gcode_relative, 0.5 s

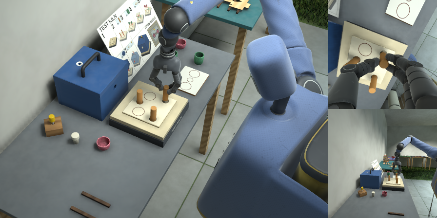R 580 -148 949, 0 -1 -100, -85 -52 1, 13, tips 0 -18 176, 15 17 178, -15 19 178. Base. Camera -203 842 2164, 42 -54 -73, -75 -66 5

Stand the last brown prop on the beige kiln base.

G91 G1 X-0.1 Y-0.4 Z-17.7 A-0.2 B0.2 C0.0 S0.0
M100 (thumb) 0.0 -7.8 3.2
M100 (index) 0.0 6.5 2.1
M100 (middle) 0.0 6.5 1.8
